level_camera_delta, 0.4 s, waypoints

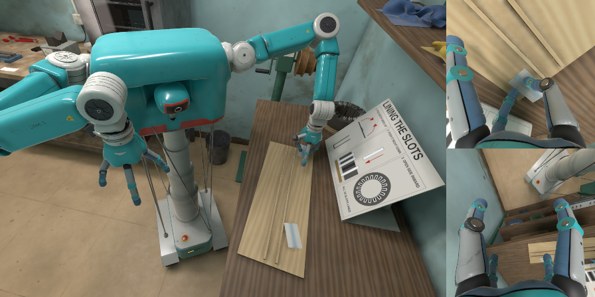R -197 421 321, 0 100 0, 95 0 31, 126, tips 0 -73 123, 72 0 123, 0 72 123, -72 0 123. L 376 664 660, 1 100 1, -94 0 34, 15, tips 0 15 124, 96 0 108, 0 -14 123, -97 0 108. Base. Camera 1605, 2 71 71, 100 -3 0

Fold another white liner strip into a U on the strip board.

R500500500t500500500i500500500m500500500r500500500 L513497535506500499499t500499500i500500500m500499501r500500500 B500500500
